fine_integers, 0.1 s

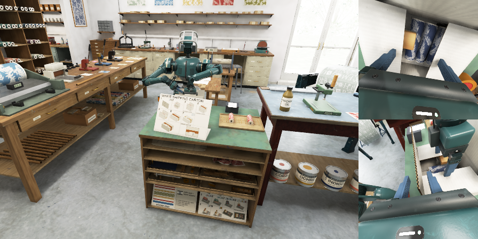R 422 11 169, 0 86 -51, 100 0 -1, 44. L 514 105 107, 0 1 -100, -1 -100 -1, 110. Base. Camera 2308 338 786, -88 -16 -44, -19 98 1
42212,1148,16872,-15943,-15822,-9055,4400,51439,10457,10690,-31331,117,4,10970,0,0,0

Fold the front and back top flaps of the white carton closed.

42244,1127,16874,-15944,-15823,-9052,520,51440,10468,10491,-31342,119,24,11000,0,7,0
